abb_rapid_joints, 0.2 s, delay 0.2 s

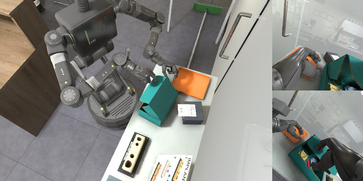R joints 75 24 -81 119 29 -75 59, 450 50 185, 29 8 -95, 78 55 29, 50, tips 15 15 125, 23 79 125, 6 80 126, -10 41 66, -22 39 59. L joints 22 49 -53 122 -27 -65 144, 499 203 108, 76 -45 -47, -59 -79 -18, 22, tips 15 -29 125, 24 -65 125, 7 -65 125, -10 -40 66, -22 -40 59. Torso joints 303. Base. Camera 900 -376 1135, -41 30 -86, 67 74 -5
T_ROB_R: MoveAbsJ [75.5,23.7,-80.9,118.9,29.2,-74.9,59.4], vmax, fine, tool0;
T_ROB_R: g_MoveTo 49.9;
T_ROB_R: Set_thumb [14.9,14.6,124.6];
T_ROB_R: Set_index [23.3,79.2,125.5];
T_ROB_R: Set_middle [6.3,79.7,125.6];
T_ROB_R: Set_ring [-9.8,40.7,65.9];
T_ROB_R: Set_little [-21.7,39.1,59.1];
T_ROB_L: MoveAbsJ [22.5,49.4,-52.6,122.0,-26.8,-65.5,144.4], vmax, fine, tool0;
T_ROB_L: g_MoveTo 21.5;
T_ROB_L: Set_thumb [15.0,-28.6,124.6];
T_ROB_L: Set_index [23.7,-64.8,125.2];
T_ROB_L: Set_middle [6.9,-65.3,124.9];
T_ROB_L: Set_ring [-10.0,-40.5,66.2];
T_ROB_L: Set_little [-21.6,-39.6,59.0];
Set_torso [302.8];
Set_base [0.0,0.0,0.0];

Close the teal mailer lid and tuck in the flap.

T_ROB_R: MoveAbsJ [75.5,23.7,-80.9,118.8,29.2,-74.9,59.4], vmax, fine, tool0;
T_ROB_R: g_MoveTo 49.4;
T_ROB_R: Set_index [23.6,79.5,125.3];
T_ROB_R: Set_middle [6.3,78.2,125.6];
T_ROB_R: Set_ring [-9.9,40.7,66.0];
T_ROB_R: Set_little [-21.3,39.1,58.4];
T_ROB_L: MoveAbsJ [38.8,53.3,-57.2,114.5,-6.5,-50.1,126.3], vmax, fine, tool0;
T_ROB_L: Set_thumb [15.1,-28.7,124.6];
T_ROB_L: Set_index [23.7,-65.0,125.5];
T_ROB_L: Set_middle [6.8,-64.9,125.0];
T_ROB_L: Set_ring [-10.0,-40.6,65.9];
T_ROB_L: Set_little [-21.4,-39.6,58.7];
